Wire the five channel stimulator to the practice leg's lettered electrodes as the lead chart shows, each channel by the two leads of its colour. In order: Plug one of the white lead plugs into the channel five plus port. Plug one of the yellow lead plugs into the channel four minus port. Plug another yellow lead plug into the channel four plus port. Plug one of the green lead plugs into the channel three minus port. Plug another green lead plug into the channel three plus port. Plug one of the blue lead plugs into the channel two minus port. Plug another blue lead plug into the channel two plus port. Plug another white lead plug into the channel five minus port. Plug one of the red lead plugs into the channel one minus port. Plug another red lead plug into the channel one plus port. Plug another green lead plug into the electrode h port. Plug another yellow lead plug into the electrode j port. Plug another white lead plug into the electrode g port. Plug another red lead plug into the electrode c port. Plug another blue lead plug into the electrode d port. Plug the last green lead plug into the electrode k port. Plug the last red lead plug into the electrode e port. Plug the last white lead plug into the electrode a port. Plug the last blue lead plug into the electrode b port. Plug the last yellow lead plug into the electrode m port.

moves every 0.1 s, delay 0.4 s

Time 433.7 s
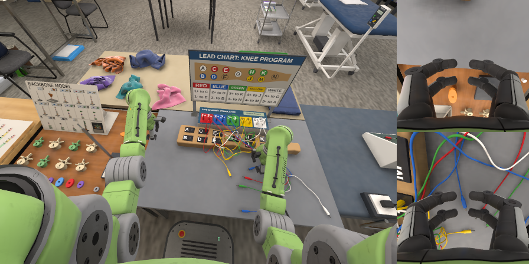C555 R576688330500600500517500401019t518483630i518518630m482518630r482482630e557641257 L441676368501600500495500400019t518517630i518482631m482482631r482518631e449615292

R500507499
R500505499
R500504499500500500500
hold
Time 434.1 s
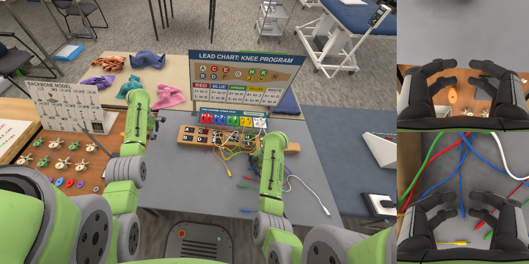C555 R576697330500600500527500404019t518483630i518518630m482518630r482482630e556643256 L441676368501600500495500400019t518517630i518482631m482482631r482518631e449615291

Rr500500501
hold
hold
Rt500499501i500499501m500500501
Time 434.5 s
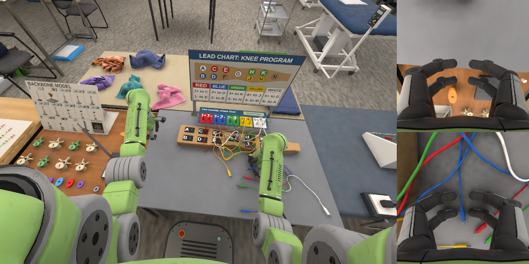C555 R576698330500600500527500404019t518483630i518518630m482517630r482482630e556644255 L441676368501600500495500400019t518517630i518482631m482482631r482518631e449615292

Rr500500501
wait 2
R498502498t500505500i500495500m500495500r500505500
R497502498
Ri500495500m500495500r500505500
R499502498t500503500i500495500m500496500r500505500
Rm500496500
Rt500503500i500496500m500501500r500499500
